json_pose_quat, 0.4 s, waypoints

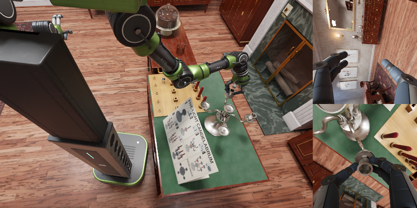R 309 -759 1019, -3 3 -100, 50 86 1, 24, tips 0 -22 144, 12 19 146, -12 19 146. L 501 325 1233, 95 24 -18, -17 -4 -98, 80, tips 0 49 146, 12 -48 147, -12 -48 147. Base. Camera -347 -345 1817, 53 5 -85, 13 -99 2
{"right": {"position": [0.309, -0.759, 1.019], "rotation": [0.019, -0.261, -0.965, -0.008], "gripper": 0.024, "thumb": [0.000, -0.022, 0.144], "index": [0.012, 0.019, 0.146], "middle": [-0.012, 0.019, 0.146]}, "left": {"position": [0.501, 0.325, 1.233], "rotation": [0.507, -0.605, 0.473, -0.392], "gripper": 0.080, "thumb": [0.000, 0.049, 0.146], "index": [0.012, -0.048, 0.147], "middle": [-0.012, -0.048, 0.147]}, "base": [0.000, 0.000, 0.000]}

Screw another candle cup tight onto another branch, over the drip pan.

{"right": {"position": [0.308, -0.760, 1.020], "rotation": [0.017, -0.283, -0.959, -0.002], "gripper": 0.005, "thumb": [0.000, -0.003, 0.137], "index": [0.012, 0.003, 0.141], "middle": [-0.012, 0.004, 0.141]}, "left": {"rotation": [0.506, -0.605, 0.473, -0.393], "index": [0.012, -0.048, 0.146], "middle": [-0.012, -0.048, 0.146]}}
